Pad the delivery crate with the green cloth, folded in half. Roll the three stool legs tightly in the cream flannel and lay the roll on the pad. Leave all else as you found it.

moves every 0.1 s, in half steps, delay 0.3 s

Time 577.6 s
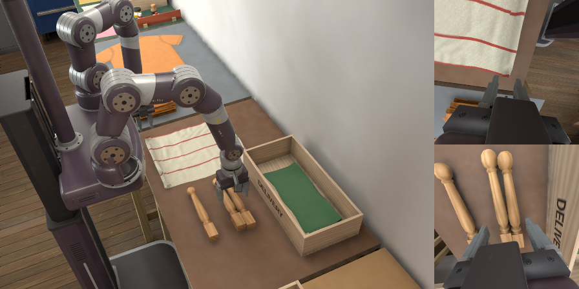C541 R496766480499600501593501536080e469644471 L409762577500600500407500464035e407635575

hold
R498520499
R499540497
R501542498
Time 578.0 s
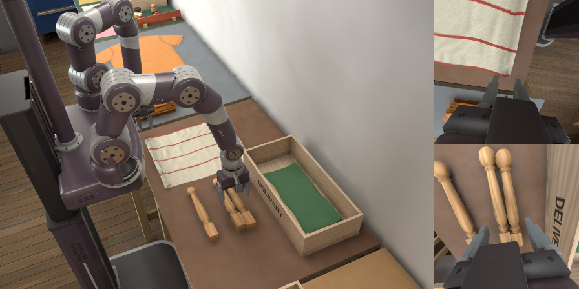C541 R496765479500600500593500536080e469644471 L409762578500600500407500464035e407635575

R498536499
R498534499
R498530499
R498518499
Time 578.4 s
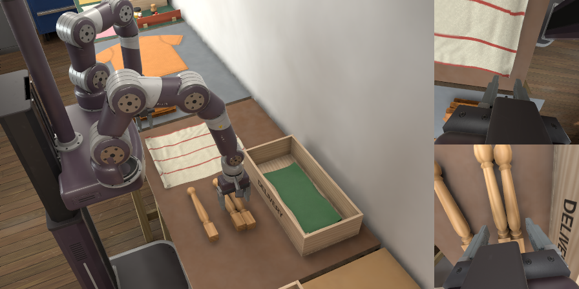C541 R496773479500600500593500536080e472651472 L409762578500600500407500464035e407635575

hold
hold
R499498497500500500492
hold
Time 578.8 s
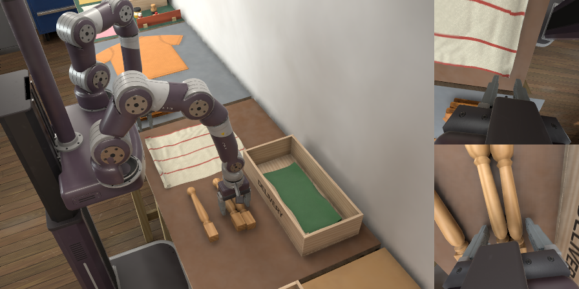C541 R496779479500600500593500536080e473655472 L409762578500600500407500464035e407635575

hold
hold
R498498499500500500493
hold
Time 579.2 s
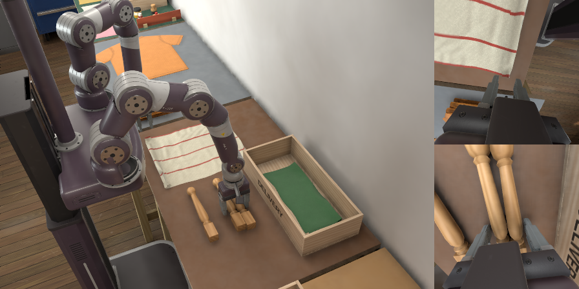C541 R496779479500600500593500536072e473655472 L409762578500600500407500464035e407635575

hold
R498498499501500498460
R498498499501500498460
R498498499500500500460
